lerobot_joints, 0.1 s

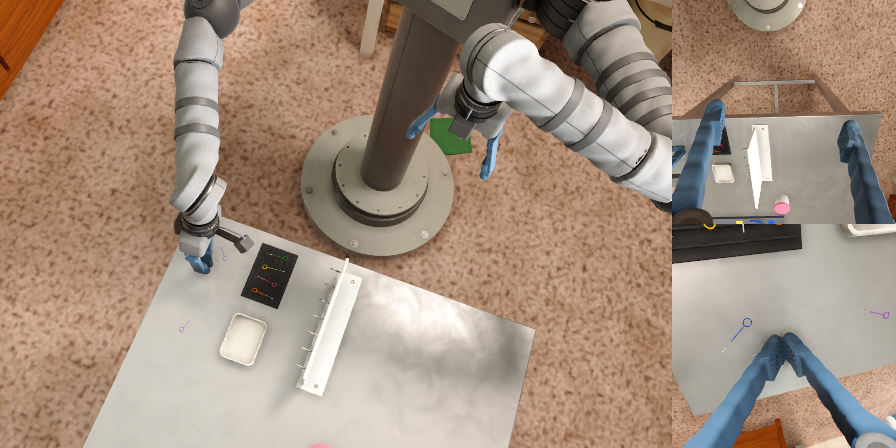R joints 72 10 -81 51 -137 84 -92, 713 -63 14, 22 8 -97, 91 34 23, 0. L joints 100 55 -72 130 -117 134 -144, 356 215 321, 0 0 -100, -11 99 0, 124. Camera 893 288 1243, -32 -15 -94, -59 80 8
{"right_j1.pos": 71.8, "right_j2.pos": 10.0, "right_j3.pos": -81.2, "right_j4.pos": 50.9, "right_j5.pos": -136.5, "right_j6.pos": 83.6, "right_j7.pos": -92.5, "right_grip.pos": 0, "left_j1.pos": 100.2, "left_j2.pos": 54.5, "left_j3.pos": -71.8, "left_j4.pos": 130.1, "left_j5.pos": -117.2, "left_j6.pos": 134.0, "left_j7.pos": -143.9, "left_grip.pos": 100}

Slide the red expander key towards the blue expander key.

{"right_j1.pos": 71.1, "right_j2.pos": 12.8, "right_j3.pos": -81.7, "right_j4.pos": 55.7, "right_j5.pos": -137.0, "right_j6.pos": 84.2, "right_j7.pos": -90.5, "right_grip.pos": 0, "left_j1.pos": 100.3, "left_j2.pos": 54.5, "left_j3.pos": -71.9, "left_j4.pos": 130.1, "left_j5.pos": -117.3, "left_j6.pos": 134.1, "left_j7.pos": -143.9, "left_grip.pos": 100}
